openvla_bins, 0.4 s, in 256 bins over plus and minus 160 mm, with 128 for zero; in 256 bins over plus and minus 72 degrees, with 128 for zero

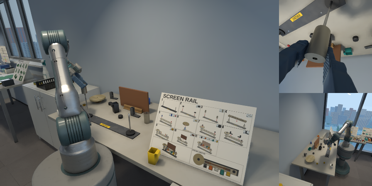R -380 -57 1263, 64 71 30, -9 -32 94, 36. Base. Camera 588, -7 -94 -34

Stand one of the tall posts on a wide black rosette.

128 133 130 128 128 128 75 128 128 128
